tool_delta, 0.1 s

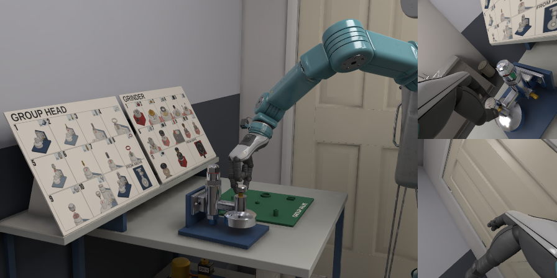R 793 122 1956, -94 1 34, 31 -32 89, 96, tips 15 -12 123, 21 106 124, 4 106 125. L 86 346 1182, 0 100 0, 65 0 76, 13, tips 15 -26 124, 15 -66 126, 7 -44 67. Base. Camera 485, 0 19 98, 100 -1 0

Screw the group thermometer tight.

R500500500 L501501500501501538487t505462482i508539479m500500497 B500500500
